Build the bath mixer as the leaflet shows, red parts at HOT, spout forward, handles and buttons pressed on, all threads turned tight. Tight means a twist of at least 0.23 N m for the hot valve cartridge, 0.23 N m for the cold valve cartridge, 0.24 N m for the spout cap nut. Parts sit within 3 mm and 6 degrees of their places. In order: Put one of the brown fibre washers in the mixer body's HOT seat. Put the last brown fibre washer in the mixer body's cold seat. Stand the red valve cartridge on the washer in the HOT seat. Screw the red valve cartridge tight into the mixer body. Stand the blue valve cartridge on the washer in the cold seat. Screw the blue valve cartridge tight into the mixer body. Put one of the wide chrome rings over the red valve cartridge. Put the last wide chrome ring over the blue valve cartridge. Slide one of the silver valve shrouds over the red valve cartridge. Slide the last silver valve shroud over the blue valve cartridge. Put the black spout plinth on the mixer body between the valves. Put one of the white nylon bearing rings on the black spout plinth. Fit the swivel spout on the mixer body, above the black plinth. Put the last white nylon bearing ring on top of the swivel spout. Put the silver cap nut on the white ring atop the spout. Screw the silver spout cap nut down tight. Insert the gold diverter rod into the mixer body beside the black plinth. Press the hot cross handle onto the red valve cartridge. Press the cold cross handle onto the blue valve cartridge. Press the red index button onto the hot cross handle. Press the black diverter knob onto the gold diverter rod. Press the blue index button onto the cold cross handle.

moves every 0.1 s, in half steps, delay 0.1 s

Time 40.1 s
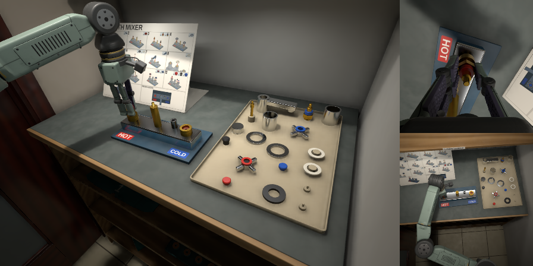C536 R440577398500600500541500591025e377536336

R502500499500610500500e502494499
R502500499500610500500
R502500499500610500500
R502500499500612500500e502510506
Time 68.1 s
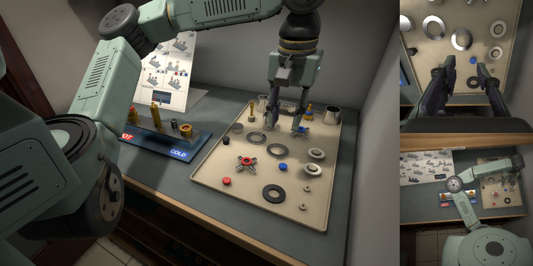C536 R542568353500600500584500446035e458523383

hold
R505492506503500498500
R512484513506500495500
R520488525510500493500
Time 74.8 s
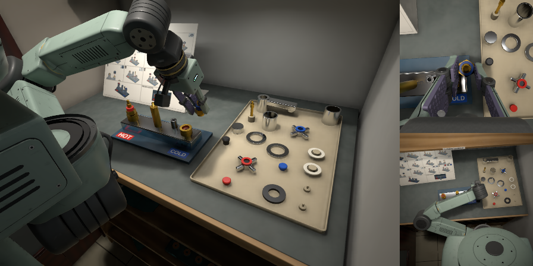C536 R490567374526588540584500446025e391543368

R456508490
R475512496498500501500
R489510498
R497506500
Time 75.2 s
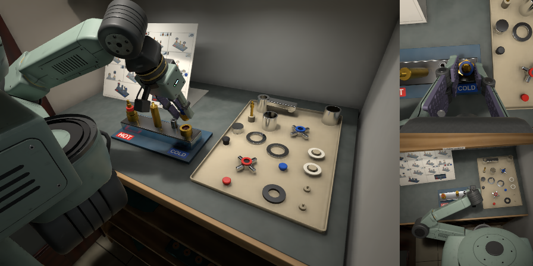C536 R484569373525588540584500446025e385548364

hold
hold
R500494500500490500500
R503490500499478498500e502448489
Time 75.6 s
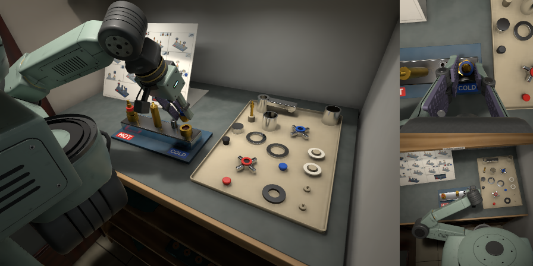C536 R483569373524588540586500448025e385547364

R503490500500468500500
R500492500500466500500
R500494500500464500500
R502498499500462500500
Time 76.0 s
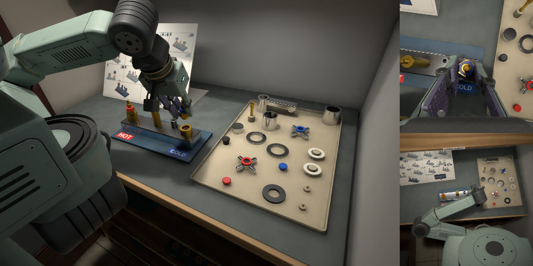C536 R484568373514589544596500471025e389533362

R502500499500462500500
R502502499500464500500
R500502500502464499500e534464510
R502504499502464499500e539482524
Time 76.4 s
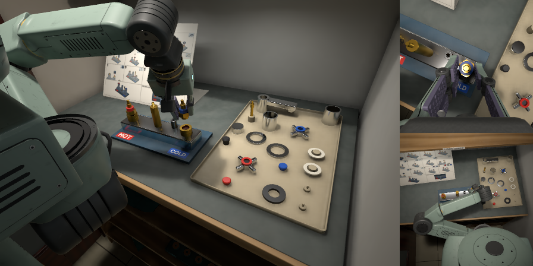C536 R484568373501588547600500498025e395523363

R502508499500464500500
R502510499500464500500e540482518
R502510499500468500500e536488519
R502512499500476500500e528500522
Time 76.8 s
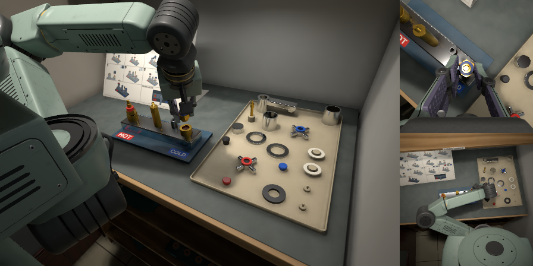C536 R484570373489588546597500523025e403520367

R500508500500486500500e518504514
hold
hold
hold
R500510497
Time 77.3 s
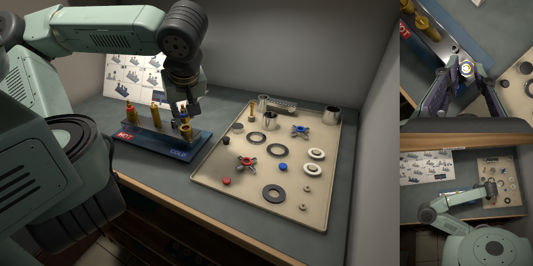C536 R484571373486588545596500530025e405520369

R500518497
R499518498
R500512500
R500508500
